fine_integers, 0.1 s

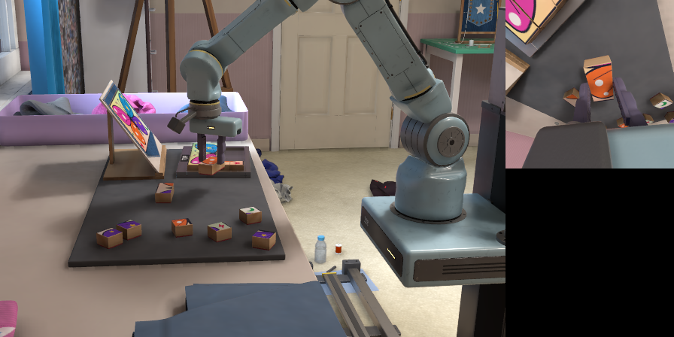R 556 -22 86, 0 0 -100, -88 48 -1, 31. Camera 625 1346 482, -12 -95 -30, -99 12 1
55589,-2178,8634,-15963,27021,-68,3101

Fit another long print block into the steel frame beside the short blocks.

54457,-4284,9053,-20423,23830,-64,2658
